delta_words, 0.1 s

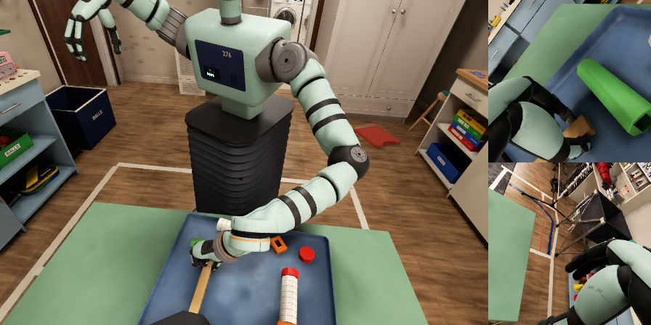R -292 162 559, 0 100 0, -57 0 -82, 61, tips 13 3 105, 18 77 106, 3 76 105. L -62 581 329, 0 100 0, 98 0 -18, 7, tips 13 -24 104, 14 -51 105, 5 -37 58. Base. Camera 599, 3 62 79, 100 -5 0

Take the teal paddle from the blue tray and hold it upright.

R right 0 tipaway 0 open 1t500500500i500500500m500500500 L right 1 up 9 close 7t501484495i502515495m500500497
